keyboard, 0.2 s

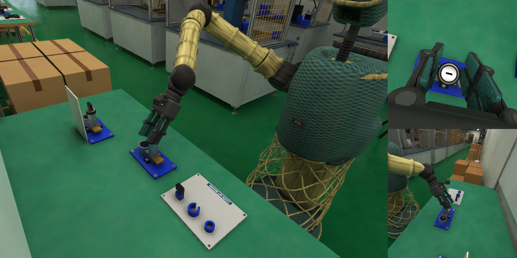R -120 484 650, -45 80 -40, -66 0 75, 38. Camera 616, 4 57 82, 100 -7 0

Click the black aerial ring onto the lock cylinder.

> f8 s1 x38
